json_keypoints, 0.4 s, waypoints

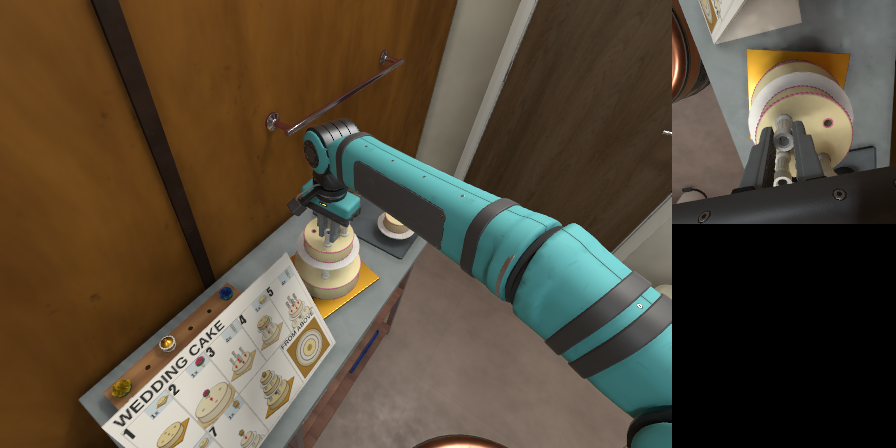R 641 -252 203, 0 -1 -100, 100 0 0, 18. Camera 372 173 763, 35 -59 -72, -83 -56 6
{"arm": {"points": [641.5, -251.6, 323.1, 622.4, -252.3, 203.1, 660.4, -252.3, 203.1]}}

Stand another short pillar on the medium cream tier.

{"arm": {"points": [641.6, -251.6, 322.9, 612.0, -252.3, 202.9, 671.0, -252.3, 202.9]}}
